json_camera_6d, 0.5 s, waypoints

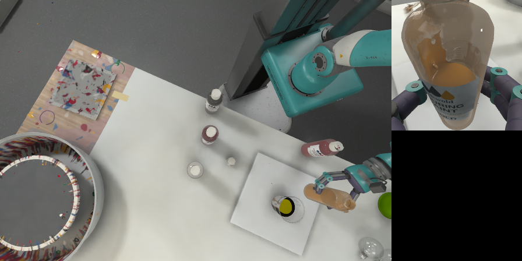R 353 180 582, -77 57 28, -58 -81 4, 40, tips 0 -30 122, 10 23 123, -10 26 123. Camera 1611, 1 -16 -99
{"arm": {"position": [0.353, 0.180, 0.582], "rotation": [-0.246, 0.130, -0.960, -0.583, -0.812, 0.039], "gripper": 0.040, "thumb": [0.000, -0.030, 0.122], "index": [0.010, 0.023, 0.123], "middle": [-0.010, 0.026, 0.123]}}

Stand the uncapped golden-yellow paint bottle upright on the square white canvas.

{"arm": {"position": [0.382, 0.208, 0.637], "rotation": [-0.266, 0.031, -0.964, -0.511, -0.852, 0.114], "gripper": 0.026, "thumb": [0.000, -0.017, 0.120], "index": [0.010, 0.015, 0.121], "middle": [-0.010, 0.015, 0.121]}}
